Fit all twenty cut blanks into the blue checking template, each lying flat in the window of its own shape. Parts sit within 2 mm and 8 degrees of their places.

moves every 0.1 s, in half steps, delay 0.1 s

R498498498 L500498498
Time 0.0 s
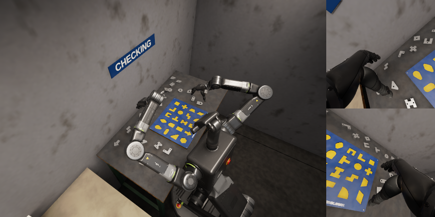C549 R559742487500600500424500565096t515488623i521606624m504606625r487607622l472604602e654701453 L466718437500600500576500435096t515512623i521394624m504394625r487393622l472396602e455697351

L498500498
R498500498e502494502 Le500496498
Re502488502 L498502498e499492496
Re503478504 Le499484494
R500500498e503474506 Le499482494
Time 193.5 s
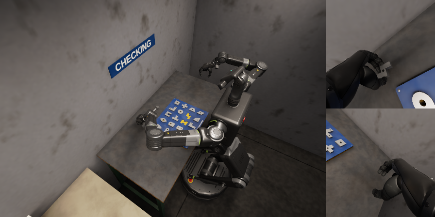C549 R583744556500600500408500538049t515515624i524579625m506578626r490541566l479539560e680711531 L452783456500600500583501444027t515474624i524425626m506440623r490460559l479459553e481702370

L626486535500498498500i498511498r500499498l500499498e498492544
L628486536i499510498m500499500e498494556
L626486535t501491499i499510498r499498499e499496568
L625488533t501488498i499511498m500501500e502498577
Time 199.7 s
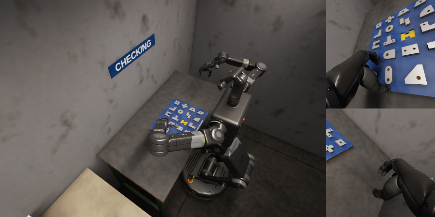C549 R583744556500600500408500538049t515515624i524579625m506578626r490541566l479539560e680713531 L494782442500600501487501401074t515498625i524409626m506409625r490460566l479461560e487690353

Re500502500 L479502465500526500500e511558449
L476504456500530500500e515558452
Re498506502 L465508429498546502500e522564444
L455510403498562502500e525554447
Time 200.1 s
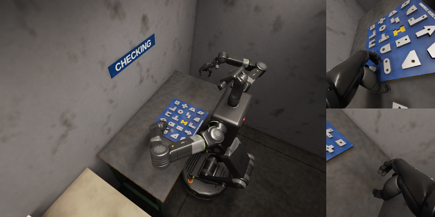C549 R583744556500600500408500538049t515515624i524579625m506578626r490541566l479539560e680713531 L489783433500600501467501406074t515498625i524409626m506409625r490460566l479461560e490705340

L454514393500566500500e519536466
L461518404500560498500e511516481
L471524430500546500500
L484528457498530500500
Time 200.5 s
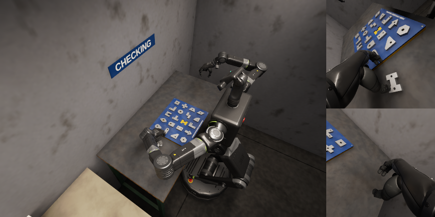C549 R583744556500600500408500538049t515515624i524579625m506578626r490541566l479539560e680713531 L481786414501600501432501426074t515498625i524409626m506409625r490460566l479461560e493710335

L492520481
L497510494498506500500
L498502500
hold
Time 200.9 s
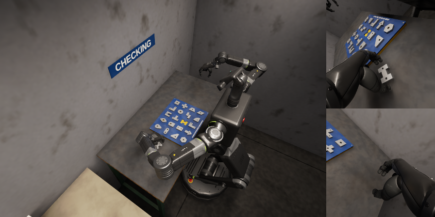C549 R583744556500600500408500538049t515515624i524579625m506578626r490541566l479539560e680713531 L479789410501600501426501433074t515498625i524409626m506409625r490460566l479461560e492711335

hold
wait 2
L500500502
hold
hold
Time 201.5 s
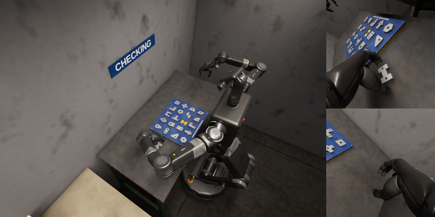C549 R583744556500600500408500538049t515515624i524579625m506578626r490541566l479539560e680713531 L479790411501600500426501433074t515498625i524409626m506409625r490460566l479461560e492711336

hold
L498512502t500498500i500502500m501503500
L500524502t500493500i500508500m501509500
L500522502t500490500i500511500m500512500
Lt500490500i500511500m500512500
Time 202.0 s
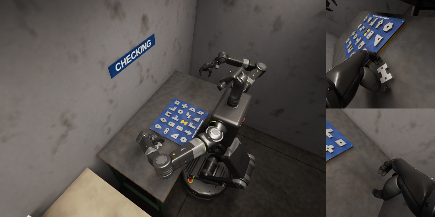C549 R583744556500600500408500538049t515515624i524579625m506578626r490541566l479539560e680713531 L479792411501600500426501433069t515496625i524411626m507412625r490460566l479461560e491712337

Lt500490500i500511500m500510500
Lt500491500i500505500m500505500
Lt500502500i500501500m500501500
L500494502t501489498i499506499m500506498r500500498l500500499
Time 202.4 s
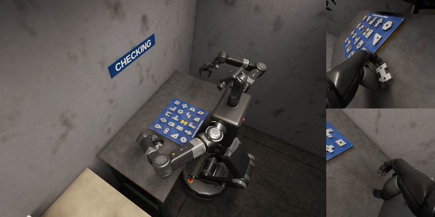C549 R583744556500600500408500538049t515515624i524579625m506578626r490541566l479539560e680713531 L479793411501600500426501433049t515487625i524423626m506423626r490460566l479461560e491712337

L509482509500508500500t502476495i498512497m499512496r500500497l500500497
L523466523500518500500t503465491i498517496m499517494
L546462549500534500500t502467492r500500497
L567466572500546500500t502466491i499518496m500518495r500500497l501499498e465480568
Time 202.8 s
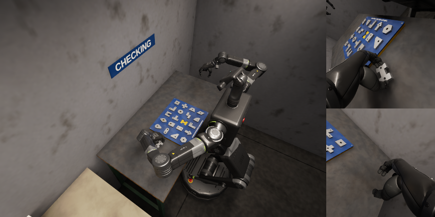C549 R583744556500600500408500538049t515515624i524579625m506578626r490541566l479539560e680713531 L482789414500600500421501439046t515485624i523424625m506424625r490460563l479461557e491711338

L581474586500556500500t502468492i499518497l501499498e458480589
L585478590500562500500t502470493i499516497m500516496r500500497l501499498e458480605
L587482588500562500500t502472493i499515497m499515496r500500497l500500498e462490620
L589482589500564500500t501475495i499513498m499513497l500500498e468492631
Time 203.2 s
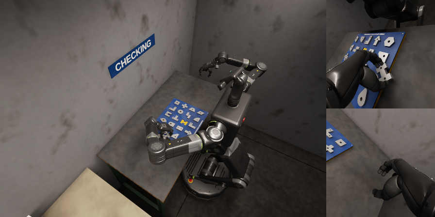C549 R583744556500600500408500538049t515515624i524579625m506578626r490541566l479539560e680712531 L500784432500600500403500477046t515486625i524425625m507425625r491460560l479460554e482707359

L587484588500562500500t501478496i499511498m499512497r500499497l500500498e478494634
L587484588500562498500t501479496i499510498m500511497l500499498e489498644
L587486588500562498500t501481497m500510497e502496652
L587488588502562498500t501482497i499509498r499499499l500499499e515502655
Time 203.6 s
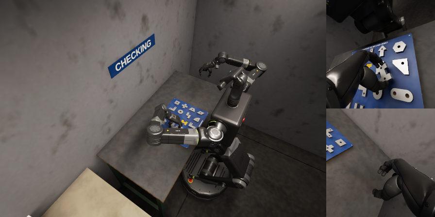C549 R583744556500600500408500538049t515515624i524579625m506578626r490541566l479539560e680713531 L517782448500600499402501518047t515486624i524425625m507424626r491459557l479459552e480707387

L578498581502556500500t501481497l500499499e525506641
L568510568502548500500t501478496i499510498m499511497r499499499e532518623
L548522547502536500500t501476496i499511499r500498499e530520593
L532528529502524500500t502475495i499512498m499512496
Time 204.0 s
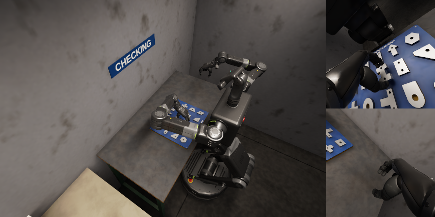C549 R583744556500600500408500538049t515515624i524579625m506578626r490541566l479539560e680713531 L531783462500600500413500550047t515486624i524425625m506425625r490458556l478458551e486709411

L515524512
L504518503t502476496m500512497
L498508500500500500500
hold
